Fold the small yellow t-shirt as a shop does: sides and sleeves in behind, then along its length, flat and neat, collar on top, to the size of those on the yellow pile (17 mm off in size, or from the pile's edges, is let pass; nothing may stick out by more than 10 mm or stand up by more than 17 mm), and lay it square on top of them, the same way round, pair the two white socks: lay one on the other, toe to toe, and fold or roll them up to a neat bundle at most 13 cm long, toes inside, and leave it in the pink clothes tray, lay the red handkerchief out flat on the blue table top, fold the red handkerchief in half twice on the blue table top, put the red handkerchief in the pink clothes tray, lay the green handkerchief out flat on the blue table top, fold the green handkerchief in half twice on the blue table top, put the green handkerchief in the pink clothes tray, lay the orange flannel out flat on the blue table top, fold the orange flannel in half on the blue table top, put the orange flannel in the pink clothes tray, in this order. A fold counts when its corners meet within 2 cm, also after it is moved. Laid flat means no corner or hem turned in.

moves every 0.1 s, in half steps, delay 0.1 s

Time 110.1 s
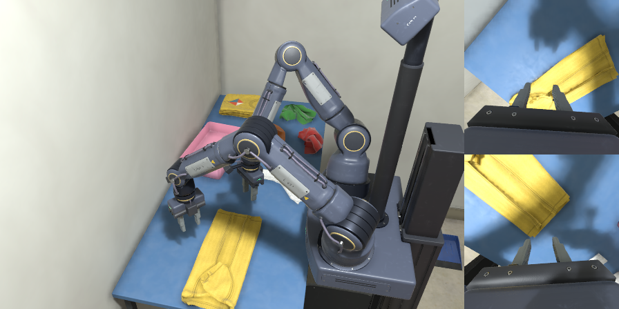C538 R512767527497600499454500589044e547644558 L461761487503600498582498558044e514654461

R520504492499530502500 L526500542498472499500
R518504491499530504500 L525500544498472499500
R517506493499530502500 L525504544498472499500
R515506494499532502500 L524504548499472497500
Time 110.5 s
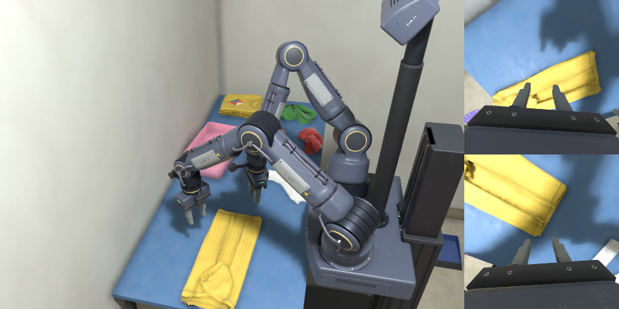C538 R516769525494600499475499597044e547642553 L466762496504600497568499573044e517655468

R512506496499532502500 L526504549499472497500
R509506497499530504500 L526502547498472499500
R508508496499528502500 L528504548498474499500
R506510496499526502500 L526506549498476499500
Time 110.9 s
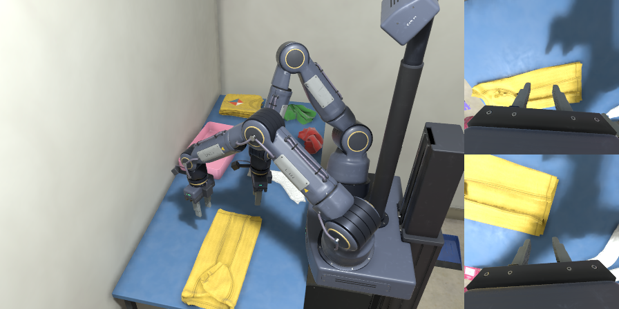C538 R518770525492600500499500600044e546640546 L471763507506600496551500586044e521658475

R503512497499522502500 L527516551500480500500
R505516497500518500500 L530524556500482500500
R503518497500516500500 L529534558500486500500
R501522496500514500500e478514478 L530544561500486500500
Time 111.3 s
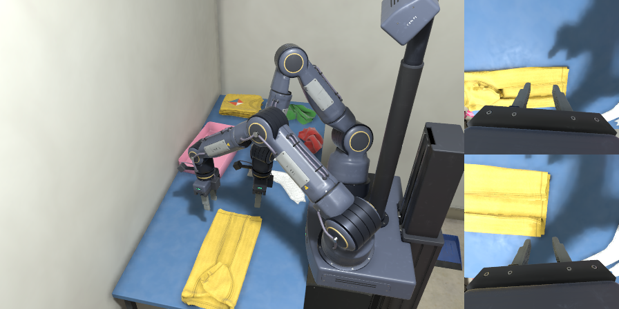C538 R518773524492600501514500599044e543642541 L477767518507600496538501592044e523663483

R503524499502514501500e479516476 L529548558502486501500
R503524499502514501500e479516474 L526546553502486501500
R503518499500510500500e484512478 L522536541502490501500
R501512498500506500500e488508485 L516524529500494500500
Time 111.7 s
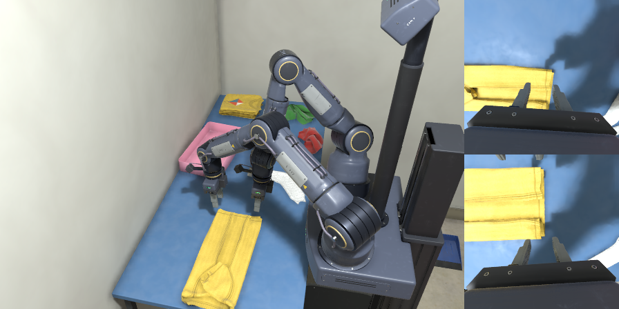C538 R518778524492600502524500597044e539645535 L482777531507600498529500596044e525672491

L508512513500496500500
hold
R503498499
hold
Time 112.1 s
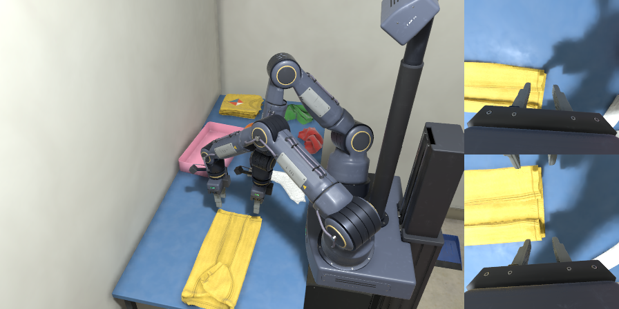C538 R518780524492600502526500597044e538645534 L484780533507600498526500597044e526674493

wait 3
L501498498
hold
hold
R501508498497500501500 L501506498
R501518498 L501516498497500501500
R499530497496500501500 L501530496496500501500
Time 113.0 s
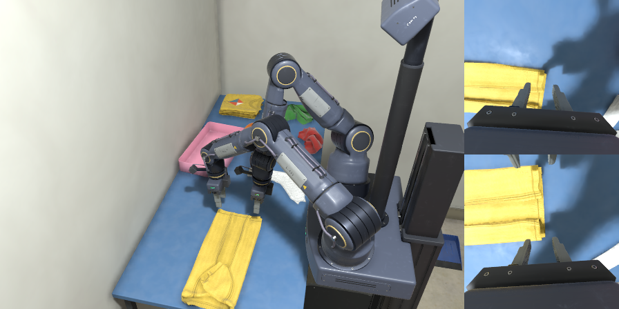C538 R518781524492600501526501596044e537647533 L483781533507600497526501596044e525675493

R499536497495500503500 L503538497496500501500
R498542499495500503500 L503542497495500503500
R497540497495500503500 L503540499495500503500
R499532497496500501500 L503532499495500503500
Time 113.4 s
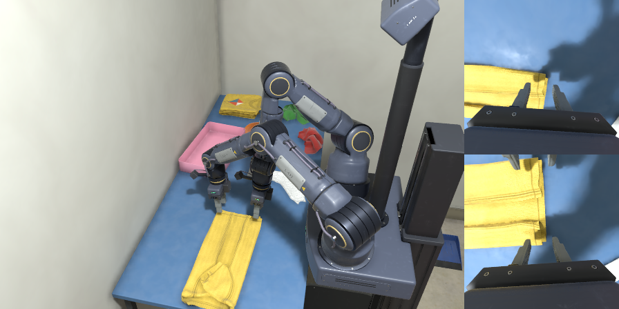C538 R518789524491600498526505596044e531654527 L484789533506600494526505596044e525682496

R501520498496500501500 L501522498
R501510498
L501502498
hold
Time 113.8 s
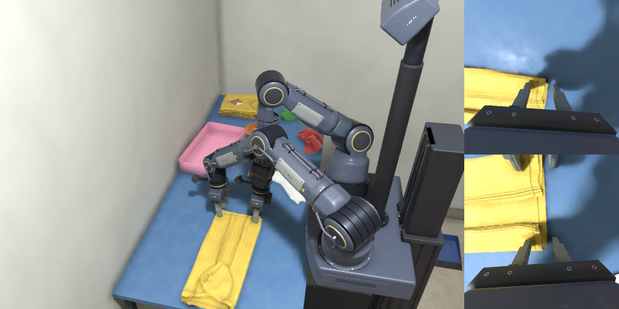C538 R517793524491599495526507596044e529657526 L483793533506599492526507596044e525685497

hold
L503498499
hold
hold
L503498499
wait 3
R503502499 L503502499
R503504499 L503504499
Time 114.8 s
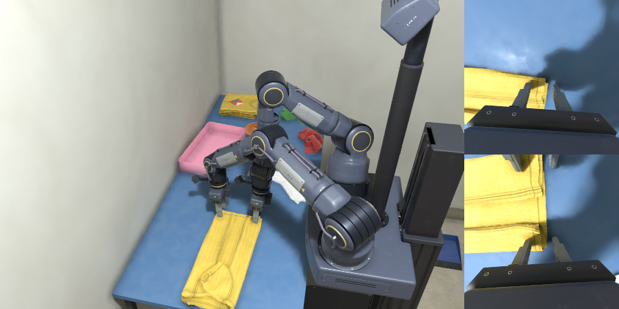C538 R517793524491599495526507596044e529657526 L484793533506600492526507596044e525685497

R501504498 L501506498
R501502498 L501506498
R501502498 L503504499
R501504498 L503504499
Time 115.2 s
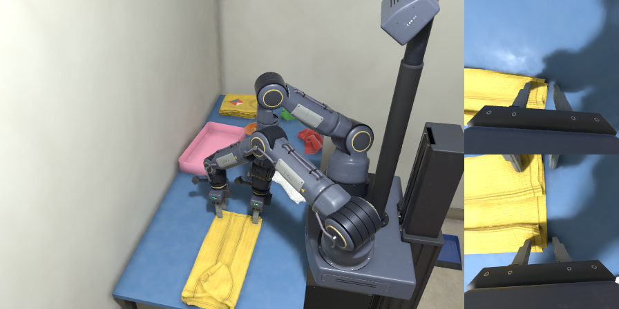C538 R517794524491599495526507596044e528658525 L484795533506599492526507596044e525686497

R501504498 L503506497
R503504499 L501506496
R503504499
R501504498
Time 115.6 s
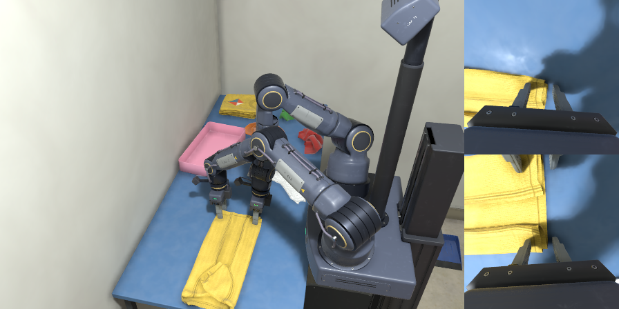C538 R517795524491599495526507596044e527659524 L484795533505600492526507596044e525686497

hold
R500504500 L503506497498500499500
hold
hold
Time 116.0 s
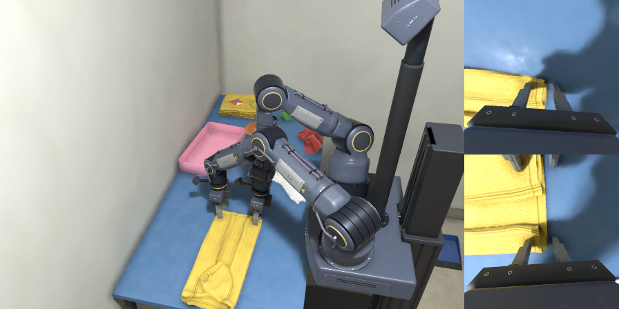C538 R517795524491599495526507596044e527659524 L484795533505599491526507596044e525687497

R501504498500500500497 L501506496500500500497
R499504497 L501504496
R499502496499500502494 L502504494
L500504494
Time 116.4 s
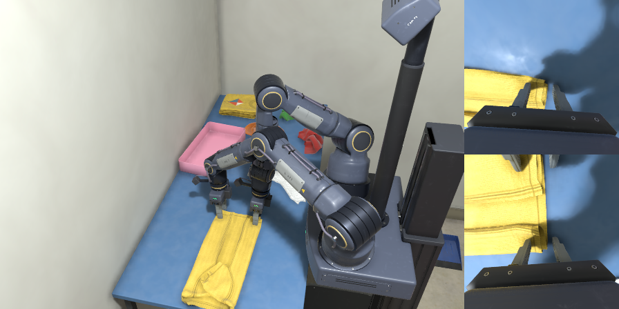C538 R517795523490599495526507596038e527659524 L484795533505599491526507596041e525686497

R500502494500500500496 L501504492501500498493
hold
R500502494500500500497 L502504494500500500497
R500502494 L502504494
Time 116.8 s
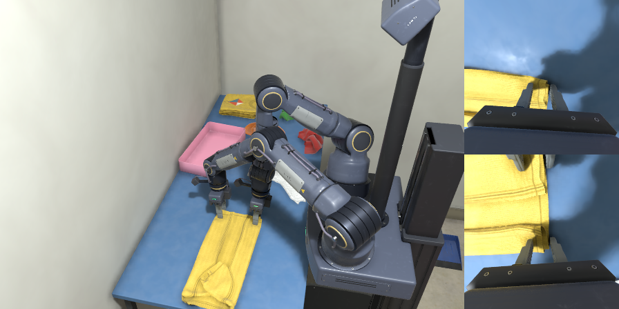C538 R517795523491599495526507596032e527659524 L483795532506599491526507596031e525686497

R499502496500500500496 L502504494500500500497
R499502496 L501504492
R499502496502500501497 L501504492501500498496
hold
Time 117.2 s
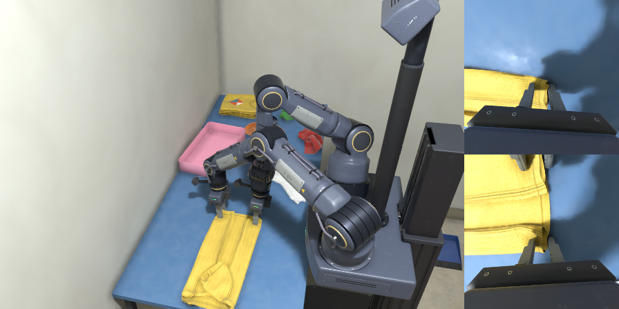C538 R517795522491599495526507596025e527659524 L483795531506599491526507596024e524686497

R499504496500500500496 L502506494500500500497
R500504494500500500500 L503504492
R499502496500500500497 L503504492500500500496
R500502494 L501506492
